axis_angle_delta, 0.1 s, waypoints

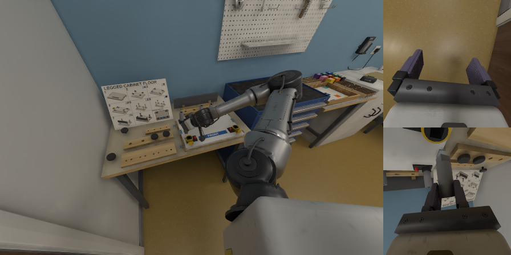R 247 -618 990, 56 -43 -71, 61 80 0, 29. L 77 361 392, -31 44 -84, 93 31 -19, 94. Base. Head -85 44. Camera 167 -82 1490, 6 -72 -69, -100 -9 0

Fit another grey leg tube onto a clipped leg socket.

right position: -1.0 0.7 -0.8; rotation: -0.01 0.09 1.00 5.6; gripper: 0.0
left position: 0.0 -0.1 0.0; rotation: 0.34 -0.03 0.94 0.9
base: 0.0 0.0 0.0
head: 0.1 0.1
